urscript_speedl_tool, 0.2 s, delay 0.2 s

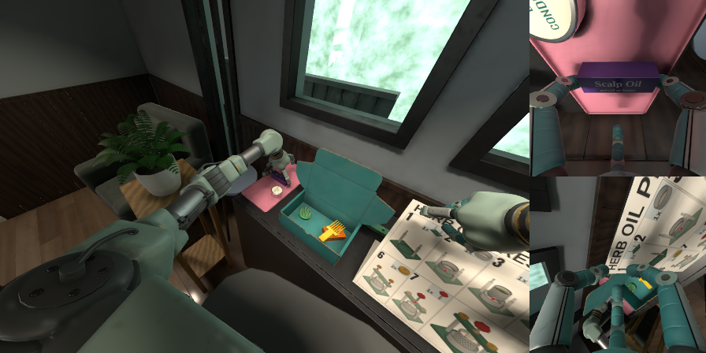R 379 317 217, 21 77 61, -69 55 -46, 30, tips 0 -23 147, 20 11 146, -20 11 146. L 94 565 649, 31 91 29, -93 22 30, 109, tips 0 64 147, 54 -31 147, -54 -31 147. Base. Head 27 42. Camera 608, 0 68 74, 100 0 0

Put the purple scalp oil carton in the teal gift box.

speedl(in_tool([0.000, 0.000, 0.000, 0.00, 0.00, 0.00]), a=5) # right
rq_move(201) # right
set_thumb([0.000, 0.000, 0.000]) # right
set_index([0.000, 0.000, 0.000]) # right
set_middle([0.000, 0.000, 0.000]) # right
speedl(in_tool([0.005, 0.001, -0.002, 0.00, 0.00, 0.00]), a=5) # left
rq_move(73) # left
set_thumb([0.000, -0.012, 0.002]) # left
set_index([-0.027, 0.017, 0.002]) # left
set_middle([0.020, 0.009, 0.000]) # left
set_base([0.000, 0.000, 0.00])
set_head([0.00, 0.00])
